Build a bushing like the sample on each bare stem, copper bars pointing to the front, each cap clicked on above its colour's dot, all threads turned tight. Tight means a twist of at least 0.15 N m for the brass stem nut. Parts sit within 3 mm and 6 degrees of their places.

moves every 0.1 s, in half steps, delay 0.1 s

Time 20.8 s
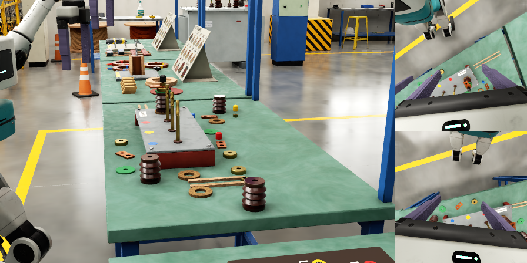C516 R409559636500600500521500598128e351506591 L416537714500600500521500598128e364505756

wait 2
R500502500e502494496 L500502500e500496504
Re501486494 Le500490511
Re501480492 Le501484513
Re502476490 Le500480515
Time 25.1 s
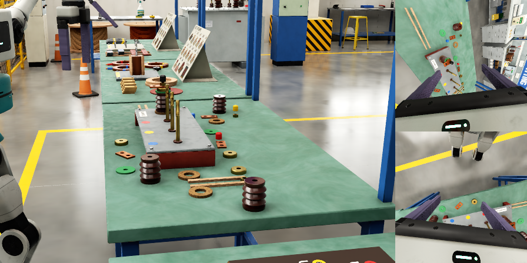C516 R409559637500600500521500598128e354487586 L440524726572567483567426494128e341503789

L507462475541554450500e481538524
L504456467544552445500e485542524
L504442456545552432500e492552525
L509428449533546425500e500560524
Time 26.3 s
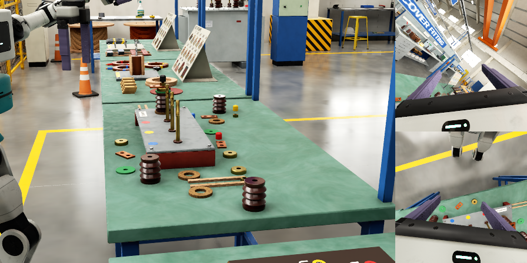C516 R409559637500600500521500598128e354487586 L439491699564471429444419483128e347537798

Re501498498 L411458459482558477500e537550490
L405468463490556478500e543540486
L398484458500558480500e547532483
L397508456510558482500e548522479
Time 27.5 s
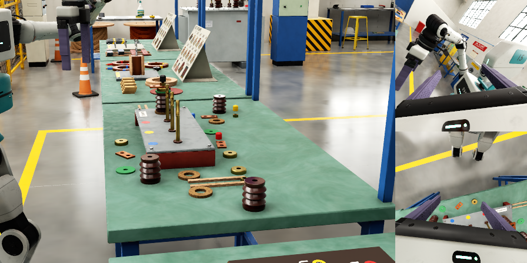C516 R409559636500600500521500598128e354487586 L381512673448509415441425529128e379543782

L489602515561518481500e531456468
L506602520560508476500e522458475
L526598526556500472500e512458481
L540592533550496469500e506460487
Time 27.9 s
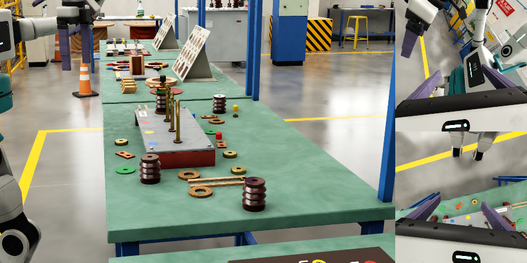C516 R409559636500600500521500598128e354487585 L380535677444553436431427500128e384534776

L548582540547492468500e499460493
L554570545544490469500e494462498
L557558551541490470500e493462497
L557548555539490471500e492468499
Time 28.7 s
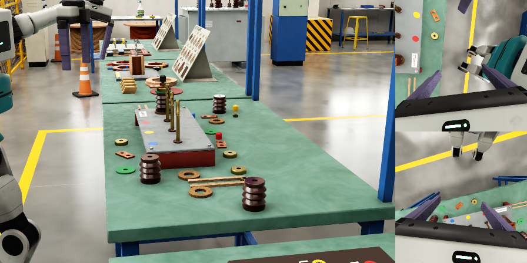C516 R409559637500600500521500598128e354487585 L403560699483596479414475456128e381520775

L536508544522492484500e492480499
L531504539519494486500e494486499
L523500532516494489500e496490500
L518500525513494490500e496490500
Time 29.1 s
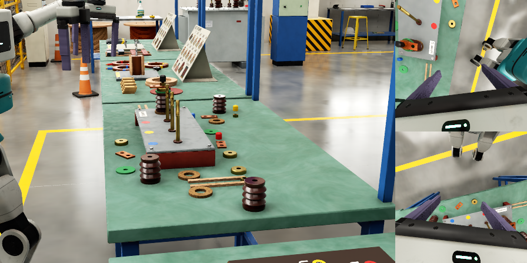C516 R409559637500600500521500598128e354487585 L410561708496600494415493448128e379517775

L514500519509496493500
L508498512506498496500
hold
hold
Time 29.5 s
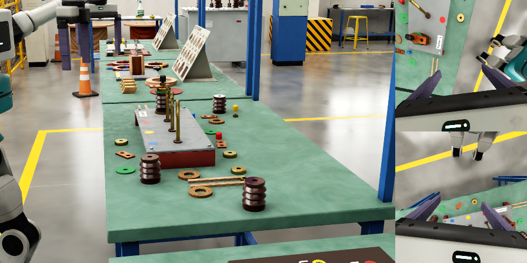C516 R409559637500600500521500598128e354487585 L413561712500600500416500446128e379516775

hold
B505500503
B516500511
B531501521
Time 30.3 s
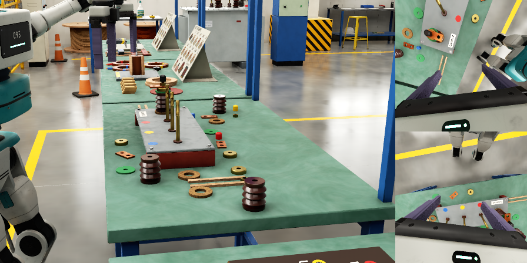C516 R436559645500600500509500600128e388487588 L431561721500600500423500436128e390516780

B543501529
B531501521
R496498498 L496498498 B515501511
L496498498 B508500500
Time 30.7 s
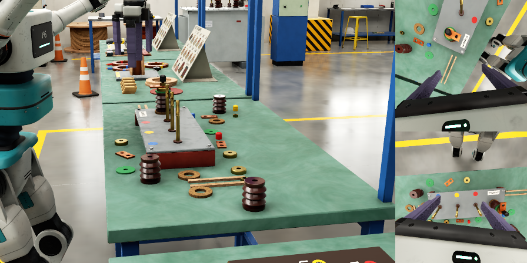C516 R452560652500600500503500600128e406487591 L442561727500600500427500431128e396516783

B515499489
B531499480
B545499473
R508504497 B553499469
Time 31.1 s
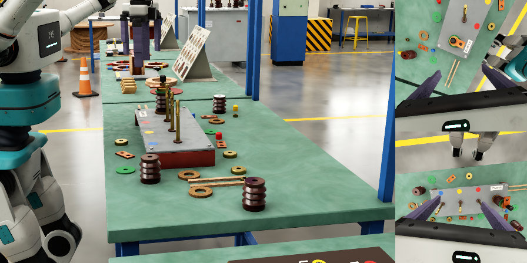C516 R463559645500600500508500600128e415487587 L457561721500600500424500435128e415516779

L501500498 B552499469
B545499474
B532499481
R497498503 L497498503 B516500490
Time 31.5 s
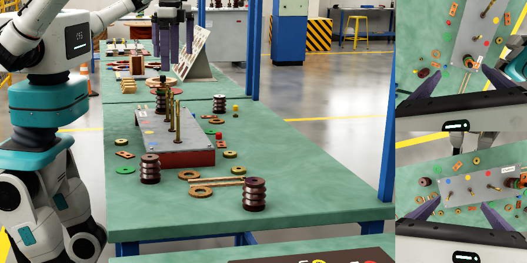C516 R482560634500600500516500599128e429487580 L482561709499600500419500442128e445516771

hold
hold
hold
R503502499
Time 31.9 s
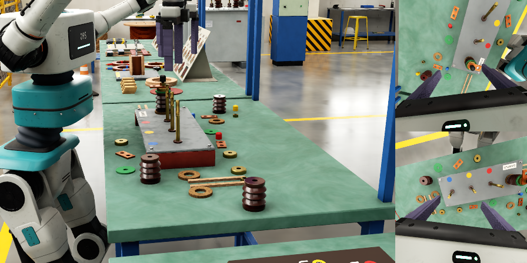C516 R482559634500600500517500599128e429487580 L482561709500600500418500442128e446516771

hold
hold
R499502497 L500502500
R503510488 L507514503
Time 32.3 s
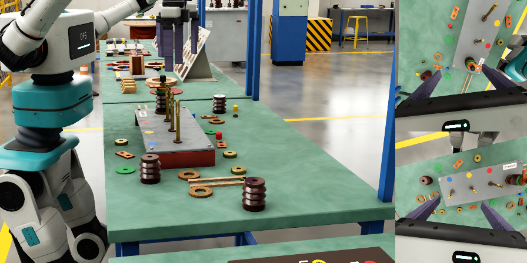C516 R482559633500600500517500599128e429487580 L482561709500600500418500442128e446516771

R507522473500502500500 L518530510
R513542451500516500500 L533558519500498500500
R517558431500532500500 L548582525500498500460
R521568417500548500500 L557596529500496500460
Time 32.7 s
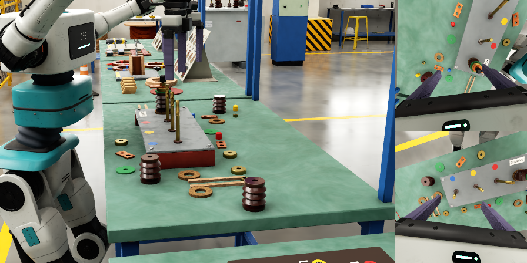C516 R485568623500600500529500596128e430490573 L489574713499600500419500441128e447522772

R522572414500558500500e501532448 L561602531500494500460
R521570416500560500500e506546441 L562604533499494497500e508532501
R521568417500560500460e507552440 L566604535499496497460e512528497
R518566418500562500460e505556443 L566602533501496498474
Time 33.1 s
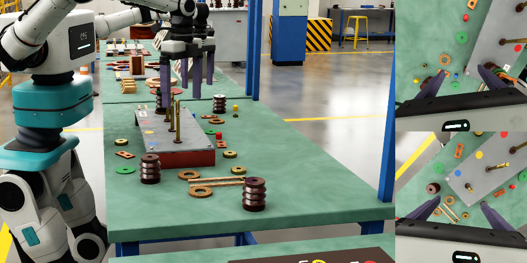C516 R490584604500600501569500573128e431500560 L503597720499600500421499438085e449529772

R519564421498562499460e502556451 L566598533501494498500
R521562422498562499500e499552458 L559582530
R519560421500560500500e497550462 L550562526500498496500
R520560419500560500463e495548465 L534542517500498496500
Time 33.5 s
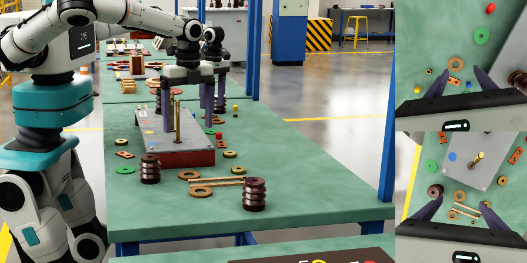C516 R494597588500600500593500538103e431509552 L515614727499600500423499436077e454534769

R521560417498560499500e495552467 L518526508
R520560413498560499500e497552472 L507512503
R520558413500556500500
R518548423498546499500
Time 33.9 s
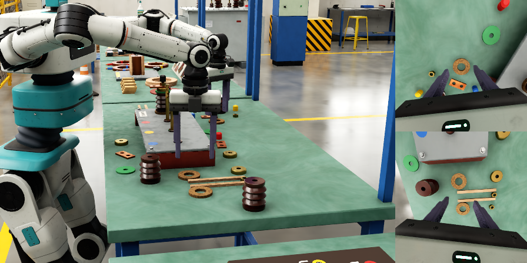C516 R499612567499600501599501487077e431523544 L518619729500600500424500435077e455537768

R516538437499536497500
R511528459499524497500e500528491
R505518478498512499500e499524493
R501510492500506500500
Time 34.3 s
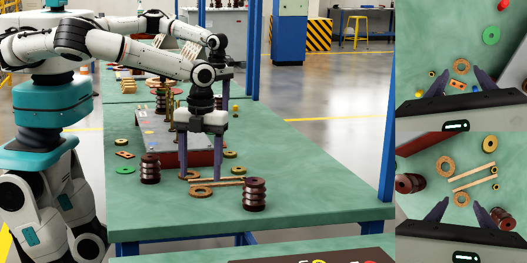C516 R501619557500600500594500467077e431529543 L518619729500600500424500435077e455537768

R501502498500502500500
hold
hold
hold
hold
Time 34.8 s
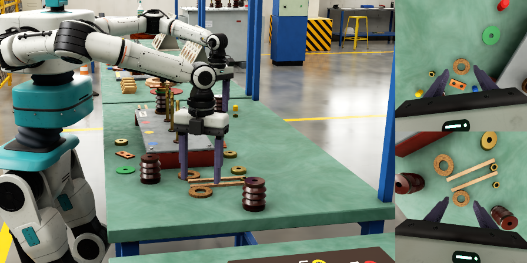C516 R501619557500600500594500466077e431530543 L518619729500600500424500435077e455537768

R499514502 L501514498
R501528503 L501530498
R502536501 L499538497
R500536500 L499534497
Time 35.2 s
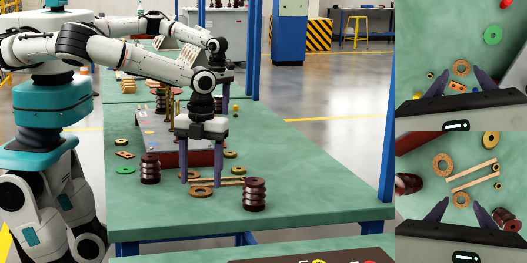C516 R502624557500600500594500466077e432532543 L518624728500600500424500435077e456539767

R500526500 L501524498
R500514500500500500476 L500514500500500500475
L500506500
hold
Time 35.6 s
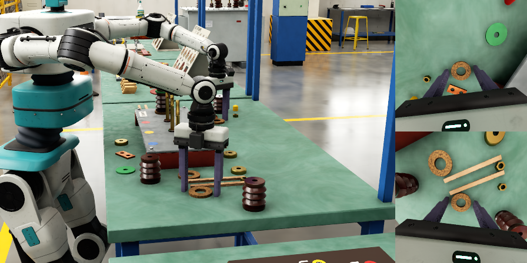C516 R502628557500600500594500466077e432534543 L518628728500600500424500435077e457541766

R500500500
hold
hold
R500498500 L498498499
R500486500 L493484497
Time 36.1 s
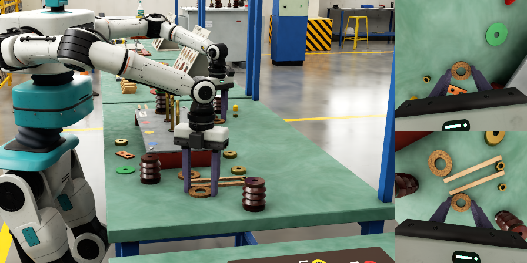C516 R502628557500600500594500466061e432534543 L518628728500600500424500435060e456541767

R499468502 L482468490
R497442512500504500500 L462444477
R492420525500510500500 L441422466499502502500
R488408543500518500500 L427412457499504502500
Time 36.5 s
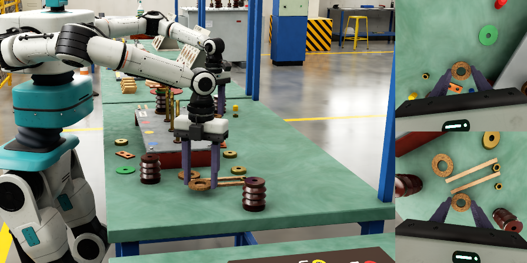C516 R501618559500600500593500464061e430528542 L512618724501600500424501436060e452536771

R485408561500522500500e492444509 L421410451e481462514
R481414575499524502500 L420412444501504503500
R479420583501526503500 L419414441
R477428588502528501500 L421418435500504504500
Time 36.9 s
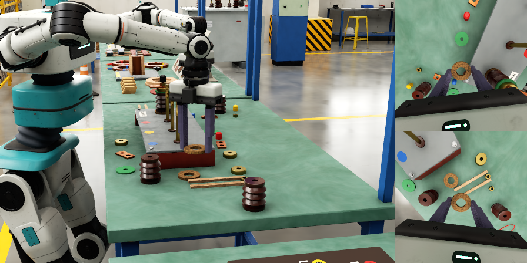C516 R497598573500600499586499448061e429516545 L495598713501600500422501438060e449528773

R476434592502528501500 L423420427498506504500
R476438596502528501500 L429426417499506502500
R475444598499526502500e511454546 L439436410e531446444
R476456601500524500500e513456551 L458460410501504503500
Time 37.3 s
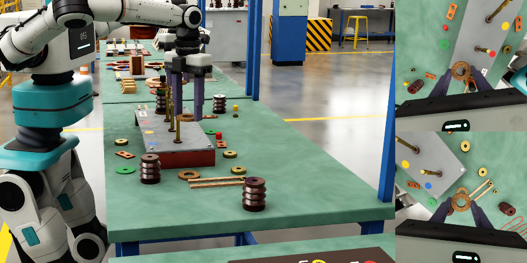C516 R492583594501600500572500431061e430506553 L479581696501600500419501441060e454519764

R475468598502524501500e513466549 L479482417
R479484584502518501500 L489498439
R483496569502512501500 L492504464
R489502550502508501500 L495504482
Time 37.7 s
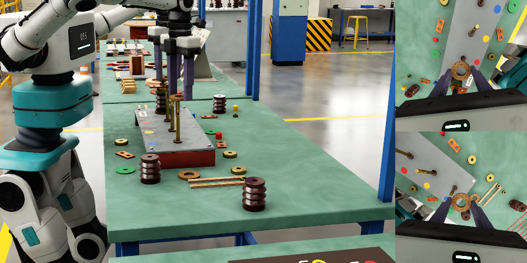C516 R486578614500600500561500421061e433501563 L474578680500600501419501442060e460514753

R494504528500506500500
R497504512
hold
hold
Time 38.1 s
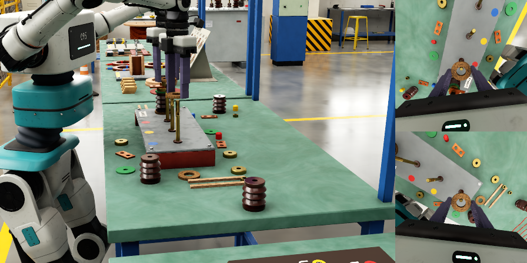C516 R485578620500600500558500418061e434500565 L474578679500600500419500442060e460514752

hold
R500514500 L500514500
R502530501 L498530499
R503546499 L500546500
R503558499 L500558500
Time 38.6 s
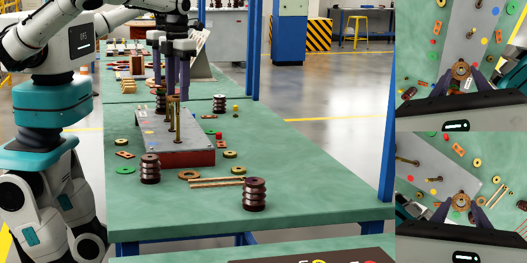C516 R485583620500600500558500418061e436503565 L474583679500600501419500442060e461517752

R500570500 L501570498498502499500
R500576500e515524500 L500576500
R502576501e516524503 L500576500
R500572500 L500572500
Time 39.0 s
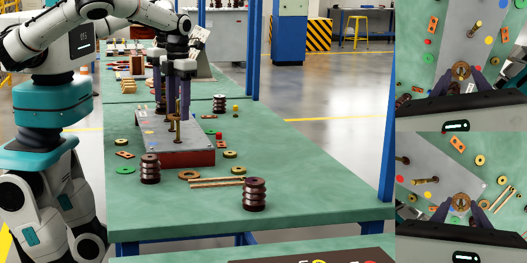C516 R485599620500600500558500418061e440509566 L474599679500600500418500442060e464524752

R500558500 L498558499
R500542500 L498542499
R500528500 L500528500e503508499
R500520500 L502518501e502502496
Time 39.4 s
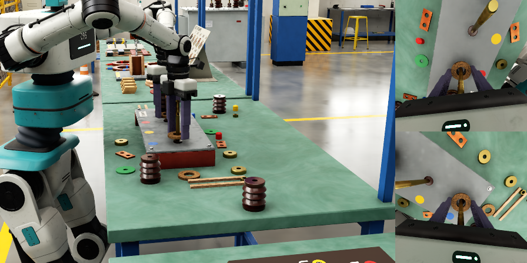C516 R485610620500600500558500418061e442513566 L474611679500600500418500443060e465529752

R500512500 L500512500
R500510500 L500510500
L500506500
hold
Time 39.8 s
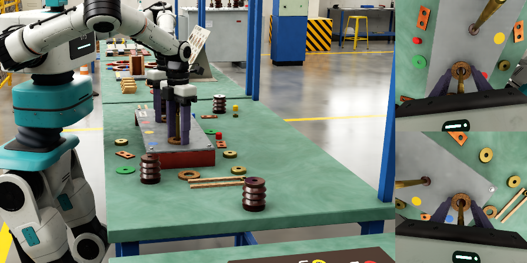C516 R485613620500600500558500418061e443514566 L474613679500600500418500443060e465529752

hold
R500502500500500500513 L500500500500500500514
hold
hold
hold
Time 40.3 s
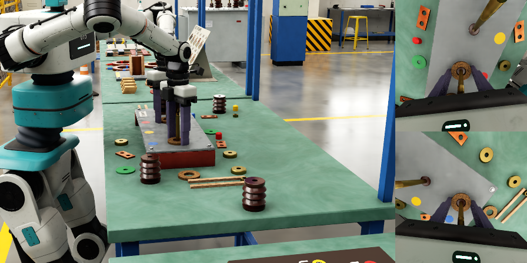C516 R485613620500600500558500418064e443515566 L474613679500600500418500443074e465529752

R500500500
hold
R500496500 L500498500
R499486497 L500482500
R496474489 L500462500
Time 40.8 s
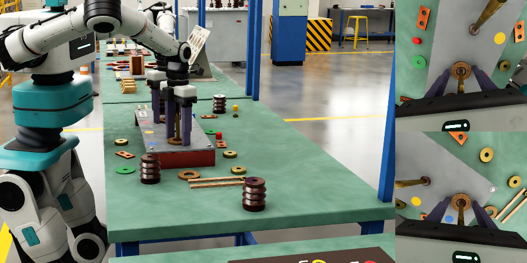C516 R485613620500600500558500418074e443514566 L474613679500600500418500442074e465529752

R484466462500498500500 L499430502
R469468435500496500497 L500402504500498500500
R458480410500496500500e439484425 L503386512
R454492395500494500500 L507384529501498503500e471454522
